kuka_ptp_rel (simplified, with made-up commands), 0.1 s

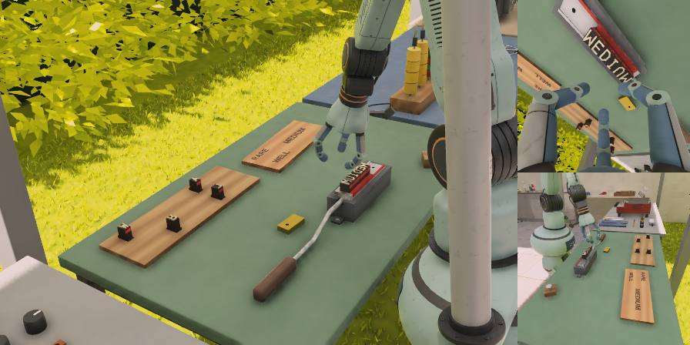R joints 31 6 139 27 14 -160, 316 -178 138, 26 -9 -96, -25 96 -16, 48, tips 0 -32 146, 27 16 147, -28 16 146. Torso joints 283. Base. Camera -230 879 745, 52 -71 -48, -82 -56 -5

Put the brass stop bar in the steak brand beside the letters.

PTP_REL {A1 -3.43, A2 0.10, A3 0.74, A4 2.42, A5 -1.71, A6 -4.51}
GRIP(48.4)
